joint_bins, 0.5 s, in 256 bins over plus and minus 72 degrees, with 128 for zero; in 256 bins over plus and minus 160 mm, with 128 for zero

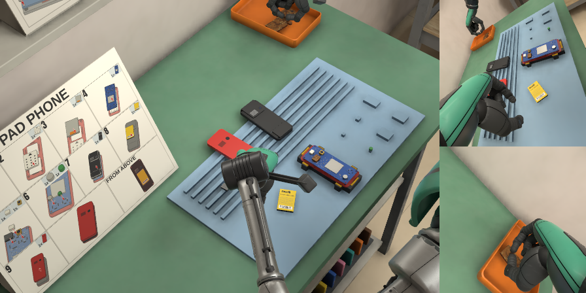R joints 93 38 -113 57 102 -26 2, 696 -267 61, 10 4 -99, 96 27 11, 0, tips 18 36 106, 19 54 108, 6 44 67, -10 41 59, -21 41 54. L joints 30 67 -33 120 86 -62 -28, 407 193 90, 0 0 -100, -42 91 0, 14, tips 15 -26 124, 15 -68 125, 6 -43 74, -10 -40 66, -22 -39 59. Torso joints 299. Base. Camera -29 835 1180, 41 -48 -78, -77 -64 -1

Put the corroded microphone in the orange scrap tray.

117 122 132 116 129 132 124 0 128 127 129 127 129 129 128 128 128 128 128 128 128 128 128 128 128 128 128 128 128 128 38 128 128 128 128 128 128 128 128 128 128 128 128 128 128 128 128 128 128 128
